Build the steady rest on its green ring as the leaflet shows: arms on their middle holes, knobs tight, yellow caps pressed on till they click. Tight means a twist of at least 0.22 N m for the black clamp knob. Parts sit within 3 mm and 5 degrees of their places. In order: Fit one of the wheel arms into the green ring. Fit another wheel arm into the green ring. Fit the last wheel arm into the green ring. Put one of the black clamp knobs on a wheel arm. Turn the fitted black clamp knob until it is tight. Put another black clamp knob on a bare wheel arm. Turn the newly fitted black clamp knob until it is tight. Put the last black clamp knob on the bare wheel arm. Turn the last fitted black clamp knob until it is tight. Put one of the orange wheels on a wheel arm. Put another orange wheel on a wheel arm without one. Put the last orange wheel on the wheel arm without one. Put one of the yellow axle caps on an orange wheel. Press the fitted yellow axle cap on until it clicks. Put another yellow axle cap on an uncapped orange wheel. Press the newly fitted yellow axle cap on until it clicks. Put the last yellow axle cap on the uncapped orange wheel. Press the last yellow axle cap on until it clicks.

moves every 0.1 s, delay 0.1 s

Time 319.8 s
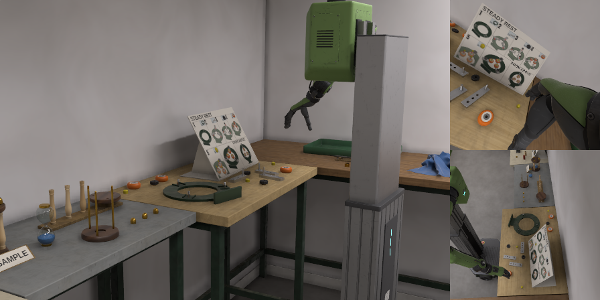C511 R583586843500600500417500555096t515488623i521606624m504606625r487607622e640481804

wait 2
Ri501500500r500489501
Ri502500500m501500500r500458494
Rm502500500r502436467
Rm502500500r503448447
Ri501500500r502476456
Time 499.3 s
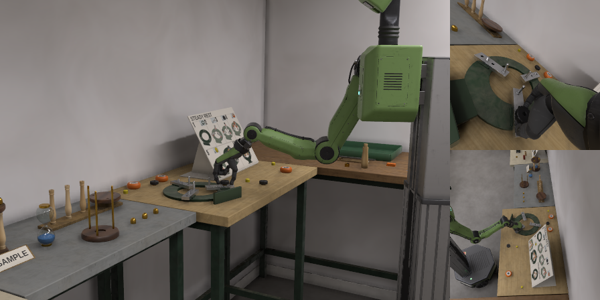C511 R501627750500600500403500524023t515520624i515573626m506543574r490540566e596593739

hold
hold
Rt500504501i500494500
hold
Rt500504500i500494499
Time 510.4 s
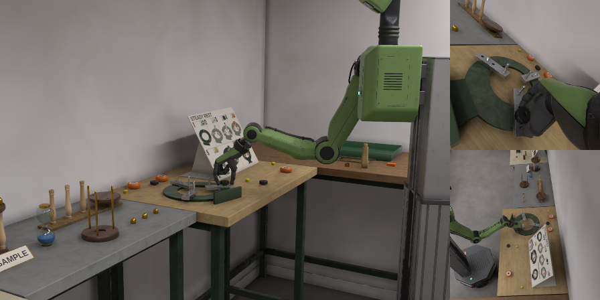C511 R501627750500600500403500524020t503522625i526570626m507544569r490542562e596593739

Rt509514500i494486497
Rt512515499i491485496
Rt513509499i492488496
Rt513508499
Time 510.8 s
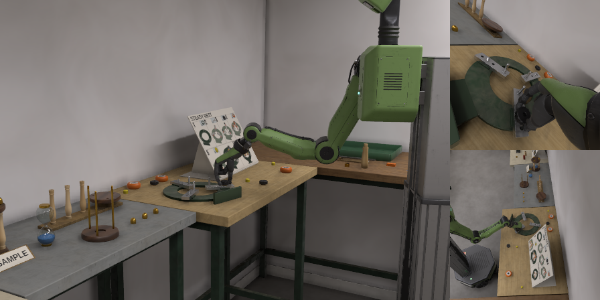C511 R500627750500600500403500524005t498532625i532561625m507544569r490542562e596593739

Rt514508499i492489496
Rt514509498i491489495
Rt515510498i491489495
Rt516512497i492488495
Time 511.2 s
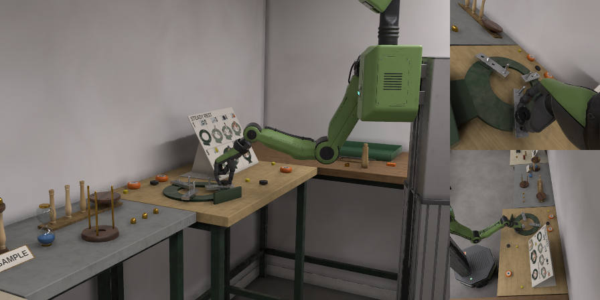C511 R500627750500600500403500524009t501529624i528563626m507544569r490542562e596593739

Rt516513496i493487495
Rt516514496i494486495
hold
Rt507498500i496502500
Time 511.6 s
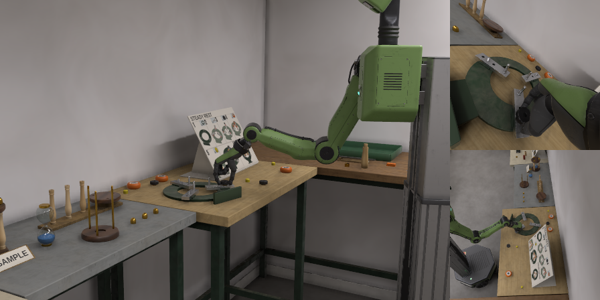C511 R500627750500600500403500524015t507525624i518567625m507544569r490542562e596593739

Rt507495500i498505500
Rt505495500i499505500
Rt496498500i505502500
Rt487502500i512498500
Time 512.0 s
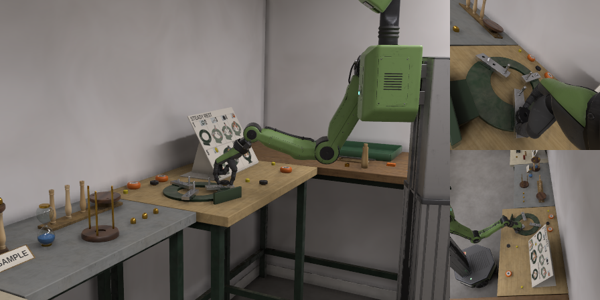C511 R500627749500600500403500524022t514521624i515571625m507544569r490542562e596593739

Rt483507500i517494500
Rt485509500i514492500
Rt495510500i506490499
Rt505513500i496487498
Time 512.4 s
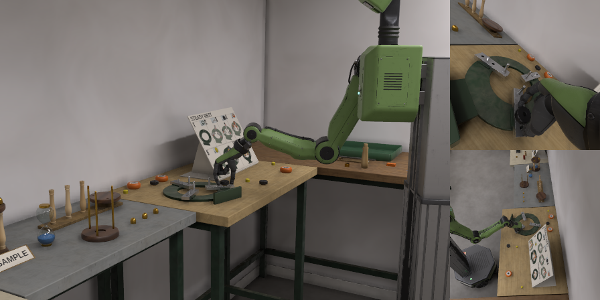C511 R500627750500600500403500524015t498525625i532566626m507544569r490542562e596593739

R500501500t512516499i491485496
Rt513510500
Rt513509500
Rt513507499i492489496
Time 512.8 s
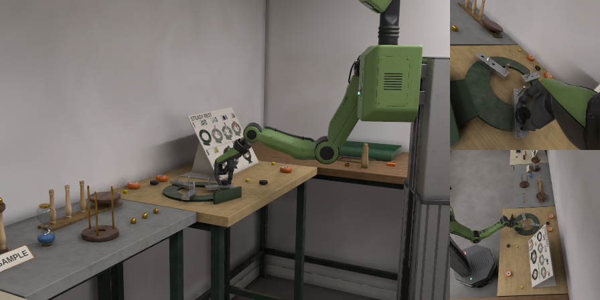C511 R500627750500600500403500524004t499533625i531561625m507544569r490542562e596593739

Rt514508498
Rt515508498i491489495
Rt516510497i491489495
Rt518511497
